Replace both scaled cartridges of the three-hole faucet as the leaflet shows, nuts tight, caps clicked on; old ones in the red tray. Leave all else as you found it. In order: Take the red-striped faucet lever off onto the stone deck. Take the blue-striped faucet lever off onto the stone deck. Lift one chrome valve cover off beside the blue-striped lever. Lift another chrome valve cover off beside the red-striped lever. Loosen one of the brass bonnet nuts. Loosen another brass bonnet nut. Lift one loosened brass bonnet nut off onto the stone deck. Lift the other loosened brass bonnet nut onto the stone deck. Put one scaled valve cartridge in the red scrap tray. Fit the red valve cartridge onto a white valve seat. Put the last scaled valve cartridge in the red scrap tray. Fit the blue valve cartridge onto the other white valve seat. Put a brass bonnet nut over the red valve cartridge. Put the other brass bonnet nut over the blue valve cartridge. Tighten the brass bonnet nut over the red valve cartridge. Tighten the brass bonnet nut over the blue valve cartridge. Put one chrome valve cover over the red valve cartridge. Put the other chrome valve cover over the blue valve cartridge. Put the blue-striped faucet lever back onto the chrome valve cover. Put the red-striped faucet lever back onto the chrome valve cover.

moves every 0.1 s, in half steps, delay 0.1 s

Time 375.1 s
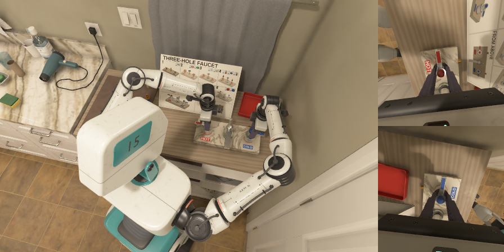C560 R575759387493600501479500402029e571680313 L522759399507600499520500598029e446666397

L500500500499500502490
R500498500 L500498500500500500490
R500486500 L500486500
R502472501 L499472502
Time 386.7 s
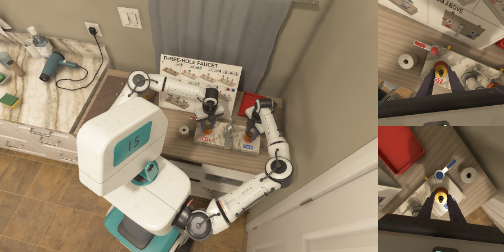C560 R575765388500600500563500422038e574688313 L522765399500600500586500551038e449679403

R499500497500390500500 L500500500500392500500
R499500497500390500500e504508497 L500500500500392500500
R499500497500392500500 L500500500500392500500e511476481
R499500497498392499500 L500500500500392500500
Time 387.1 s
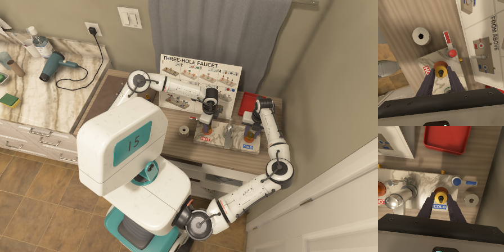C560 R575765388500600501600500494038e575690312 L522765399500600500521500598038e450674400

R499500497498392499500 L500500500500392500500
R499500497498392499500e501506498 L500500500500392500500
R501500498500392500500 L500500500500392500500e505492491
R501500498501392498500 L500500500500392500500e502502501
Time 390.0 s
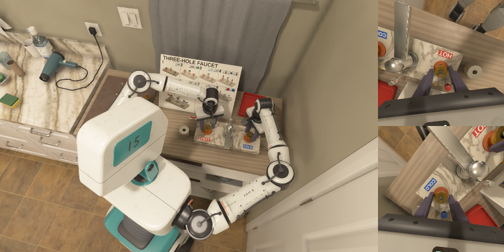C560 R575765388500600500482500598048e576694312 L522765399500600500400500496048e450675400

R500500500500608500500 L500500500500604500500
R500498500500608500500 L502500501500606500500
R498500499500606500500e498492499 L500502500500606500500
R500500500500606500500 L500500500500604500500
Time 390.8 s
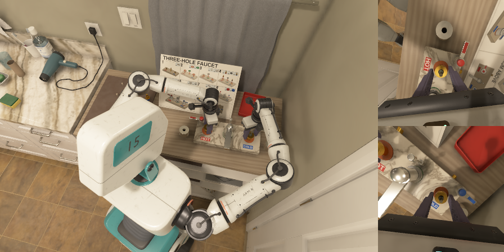C560 R575765387501600500599499512048e575690313 L522765399500600500500500600048e448684405

R500500500502606501500e497488501 L500500500500604500500
R500500500502606501500 L500500500500604500500
R500498500500608500500 L500500500500606500500e500510504
R501500498499608502500 L500500500500606500500
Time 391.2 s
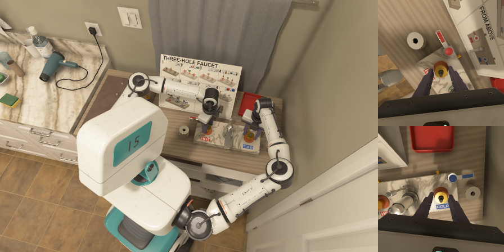C560 R575765387500600500576500435048e574688313 L522765399500600500572500569048e448687407

R500500500500606500500e495488502 L500500500499604502500
R500502500500606500500 L500502500499604502500
R499500502502606501500 L500500500500606500500
R500500500500606500500e495486502 L500498500500606500500
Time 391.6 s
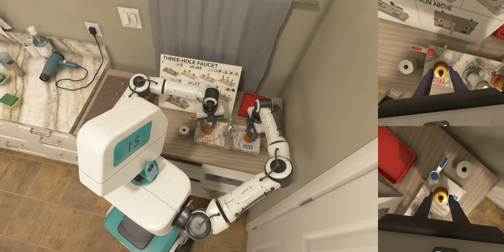C560 R575765388500600500505500400048e573686313 L522765399500600500600500496048e447690408

R500500500500608500500 L500500500500606500500
R500498500500608500500 L500502500500606500500
R501500498502606501500e495486502 L500502500500604500500e501504503
R500500500502598501500 L500500500500598500500
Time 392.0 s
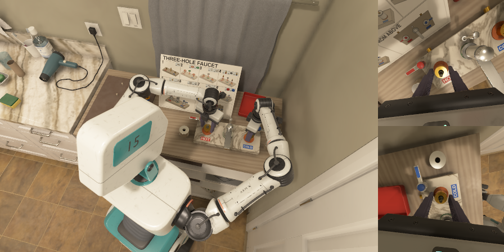C560 R575765387500600500431500428048e572683314 L522765399500600500566500425048e447692408

R499500502500562500500 L500498500500560500500
R500500500 L500500500500520500500
R501500498500502500500
hold
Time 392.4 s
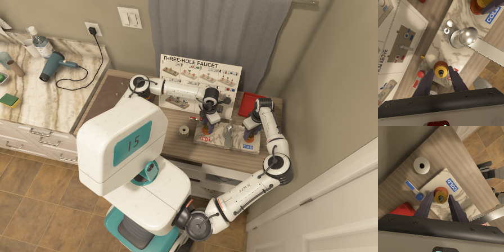C560 R575765387500600500414500450048e572682314 L522765399500600500544500410048e447693409

R500500500500500500460 L500500500500500500460
R499500502500500500460 L500500500500500500460
R500500500500500500460 L500500500500500500460
R500500500
R500500500500500500460 L500500500500500500490
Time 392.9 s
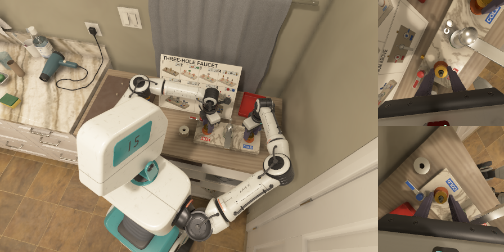C560 R575765387500600500414500450039e572682314 L522765399500600500544500410038e447693409

R500500500500500500490 L500500500500500500490
R500500500500492500490 L500500500500492500490
R500500500500454500490 L500500500500454500500
R500500500500412500500e504508497 L500500500500412500500
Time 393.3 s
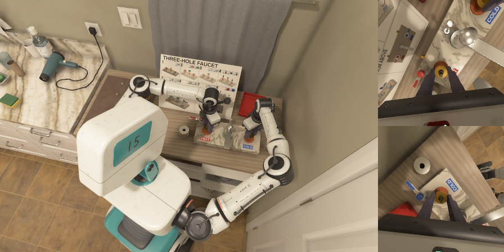C560 R575765387500600500417500444038e572683314 L522765399500600500550500413038e447692409

R500500500500394500500 L500500500500394500500
R500500500500392500500 L500500500500392500500
R498500499500392500500e505510498 L500500500500392500500
R498500499500392500500 L500500500500392500500
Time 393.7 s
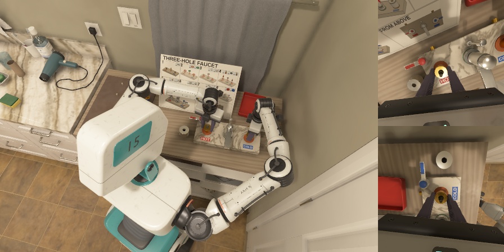C560 R575765388500600500482500402038e573686313 L522765399500600500597500475038e447690408

R498500499500392500500 L500500500500392500500e504480493
R498500499500392500500e503508499 L500500500500392500500
R498500499500392500500 L500500500500392500500
R498500499500392500500 L500500500500392500500
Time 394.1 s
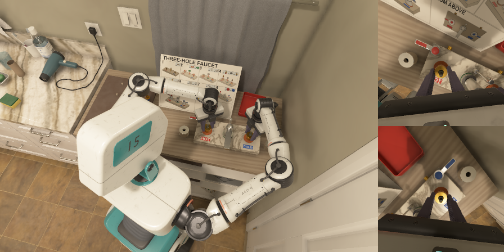C560 R575765388500600500560500420038e574688313 L522765399500600500584500554038e448687407

R499500497500392500500e503506499 L503500499500392500500
R499500497500392500500 L503500499500392500500
R499500497500392500500 L502500501500392500500
R499500497500392500500e503508499 L502500501500392500500
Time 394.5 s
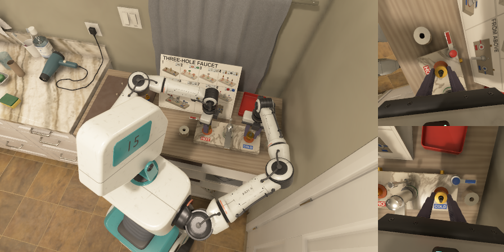C560 R575765388500600500600500490038e575690313 L522765399500600500518500598038e448684406

R499500497501392498500 L502500501500390500500
R499500497501392498500 L502500501500390500500
R501500498499390497500e500504500 L502500501500392500500e504478489
R501500498499390497500 L502500501500392500500
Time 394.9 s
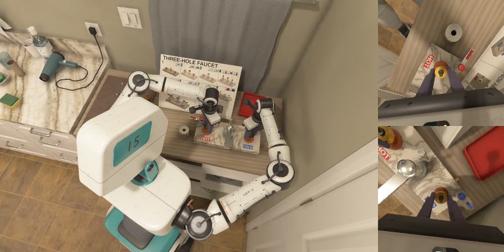C560 R575765388499600501575500567038e575692312 L522765399500600500439500579038e449680404

R501500498499392497500 L502500501500392500500
R501500498501392498500e503506499 L502500501500392500500
R501502498500392500500 L502500501500392500500
R501502498500392500500e501502498 L502500501502392501500
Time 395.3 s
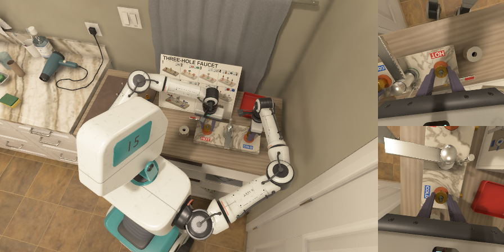C560 R575765388500600500501500600038e576694313 L522765399500600499400500509038e450676401

R501502498500392500500 L502500501502392501500
R501502498500392500500 L501500503500392500500
R501502498500392500500e502504497 L499500502502392501500
R501502498500400500500 L499500502502398501500
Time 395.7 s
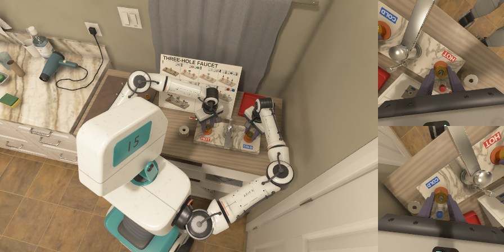C560 R575765388500600500427500569038e576695313 L522765399500600499426500433038e451672397

R501502498500438500500 L499500502502436501500
R501502498500478500500
hold
L500500500500500500500
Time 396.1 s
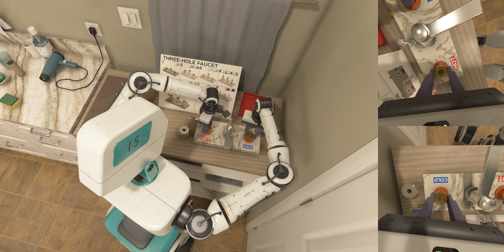C560 R575765388500600500407500536038e576695312 L522765399500600500456500410038e452670396

R501502498500502500510 L500500500500500500510
hold
hold
hold
R500500500 L500500500
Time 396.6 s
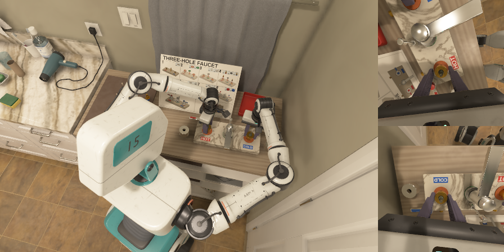C560 R575765387500600500407500536048e576695312 L522765399500600500457500410048e452670396

hold
R499498502500508500500 L500500500500508500500
R499500502500546500500 L500500500500546500500
R500500500502586501500e499492497 L500500500500586500500e496512511
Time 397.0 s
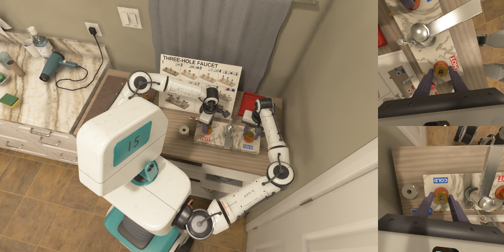C560 R575765387500600500410500543048e576695312 L522765399500600500450500413048e451671397

R500500500500604500500 L500500500500604500500
R500500500500608500500 L500500500500608500500
R499502502500608500500e498492499 L500500500500608500500
R500500500500608500500 L500502500500608500500
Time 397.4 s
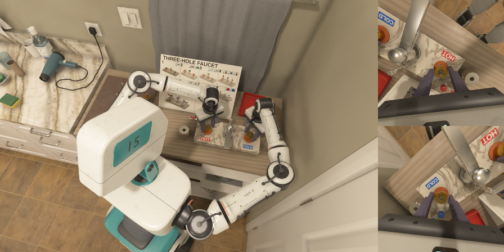C560 R575765387500600500467500594048e576694312 L522765399500600500403500474048e450675400

R500498500500608500500 L500500500500608500500
R500500500500608500500e497492501 L500500500500608500500
R500500500500608500500 L500500500500610500500
R500500500500608500500e497490501 L500500500500610500500
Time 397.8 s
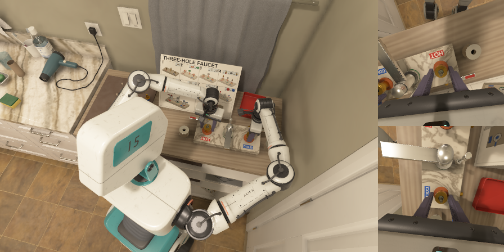C560 R575765387500600500547500588048e575692312 L522765399500600500416500554048e449680403

R500500500499608502500 L500502500500608500500
R500500500499608502500 L500500500500608500500
R500500500500608500500e498490499 L500500500498608499500e496512507
R500500500500608500500 L500500500498608499500
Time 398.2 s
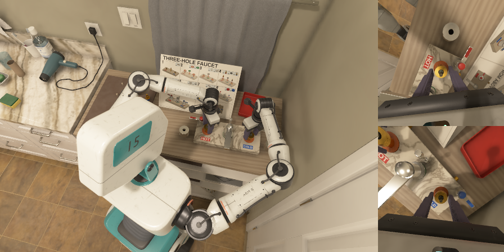C560 R575765387500600500597500525048e575691313 L522765399500600500483500599048e448683405

R500500500500608500500e497488498 L500500500500608500500
R500502500500608500500 L500502500500608500500
R500498500500608500500 L500500500500608500500
R500498500500610500500e496490503 L501500498500608500500
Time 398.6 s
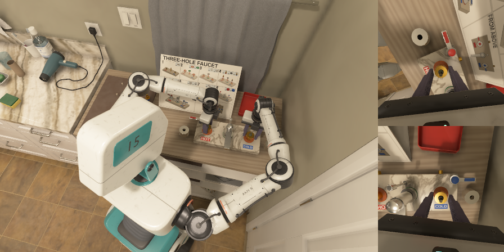C560 R575765388500600500584500446048e574689313 L522765399500600500561500579048e448687407

R501500498502608501500 L500500500500608500500
R500500500502608501500e496484500 L500500500500608500500
R500500500499608502500 L502500501500608500500
R497500501499608502500 L500500500500608500500
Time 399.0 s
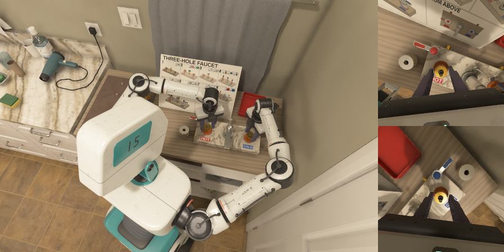C560 R575765387500600500517500401048e573686313 L522765399500600500600500508048e447690408

R500502500500608500500e496488500 L500500500500608500500
R500500500500608500500 L500500500502608501500
R500498500502608501500 L500500500500608500500
R500500500500600500500e496486500 L500502500500600500500e499504497
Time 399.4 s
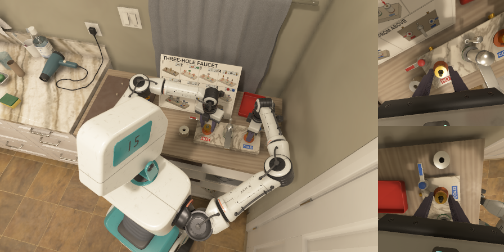C560 R575765387500600500439500421048e572684313 L522765399500600500574500432048e447693409

R500500500500562500500 L499500502500562500500
R500498500500522500500 L500498500500522500500
hold
hold
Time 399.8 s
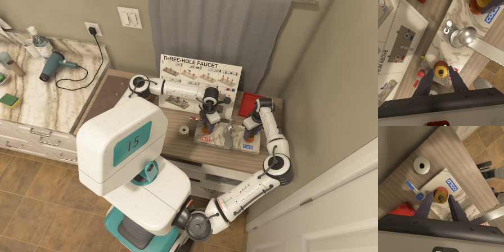C560 R575765387500600500413500450048e572682314 L522765399500600500543500410048e447693409

R500500500500498500460 L500502500500500500460
R500500500500500500460 L500500500500500500460
R500502500500500500460 L500500500500500500460
hold
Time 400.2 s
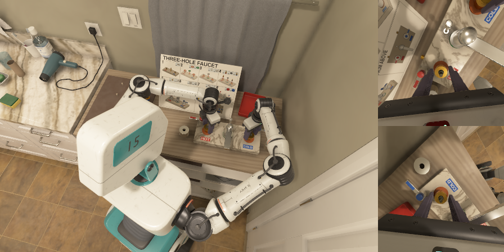C560 R575765387500600500413500450042e572682314 L522765399500600500543500410040e447693409

R500500500500500500490 L500500500500500500490
R500500500500500500490 L500500500500500500490
R500500500500492500490 L500500500500492500490
R500500500500454500500 L500500500500454500500
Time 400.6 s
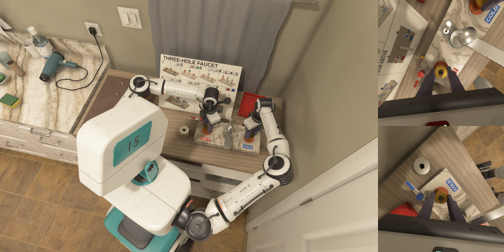C560 R575765387500600500415500448038e572683314 L522765399500600500545500411038e447693409

R500500500500412500500e504508497 L500500500500412500500
R500500500500396500500 L500500500500394500500
R498500499500392500500 L500500500500392500500
R498500499500392500500e505512498 L500500500500392500500
